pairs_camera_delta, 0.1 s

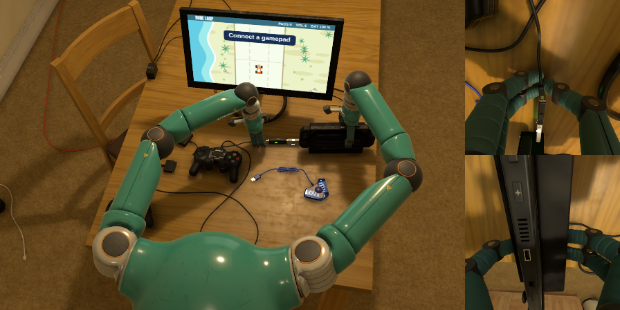R 361 -70 1559, 5 55 83, 2 -83 55, 48, tips 0 -35 134, 12 30 130, -12 30 130. L 93 -49 1626, 23 55 81, 3 -83 56, 0, tips 0 8 143, 12 -7 146, -12 -9 146. Base. Camera 2097, -6 -56 -83

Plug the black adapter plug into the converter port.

R: position x=+0 y=+1 z=+0 rotation rx=-0.2 ry=+0.0 rz=+0.0 grip=-15 thumb thumb_x=+0 thumb_y=+14 thumb_z=-4 index index_x=+0 index_y=-11 index_z=-3 middle middle_x=+0 middle_y=-11 middle_z=-3 | L: position x=+4 y=+3 z=+3 rotation rx=-0.3 ry=+2.9 rz=-1.9 thumb thumb_x=+0 thumb_y=-24 thumb_z=-14 index index_x=+0 index_y=+20 index_z=-11 middle middle_x=+0 middle_y=+23 middle_z=-12 | base forward=+0 left=+0 turn_left=+0.0
